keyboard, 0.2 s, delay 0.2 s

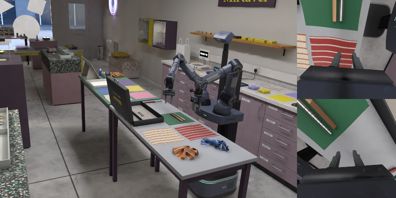R 220 833 2564, 0 100 0, -98 0 21, 39. L 430 783 2233, 0 100 0, 90 0 44, 35. Base. Camera 1774, 1 30 95, 100 -4 0

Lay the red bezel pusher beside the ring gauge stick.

R> a19 r1 w33 e7
